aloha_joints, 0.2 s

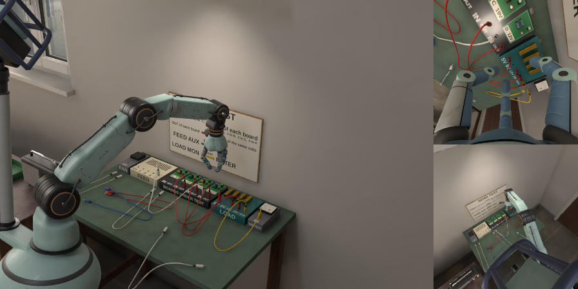R joints 17 42 56 3 73 43, 602 -178 198, 1 0 -100, 50 -87 0, 46, tips 0 -21 146, 47 27 147, -16 9 146. Torso joints 262. Base. Camera -758 -1117 1131, 74 51 -45, 58 -81 3
[0.290, 0.739, 0.985, 0.046, 1.268, 0.745, 0.33, 0.000, -0.021, 0.146, 0.047, 0.027, 0.147, -0.016, 0.009, 0.146, 0.262, 0.000, 0.000, 0.000]

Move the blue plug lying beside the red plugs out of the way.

[0.292, 0.740, 0.984, 0.048, 1.269, 0.742, 0.33, 0.000, -0.021, 0.147, 0.047, 0.027, 0.147, -0.016, 0.009, 0.146, 0.262, 0.001, 0.017, 0.000]
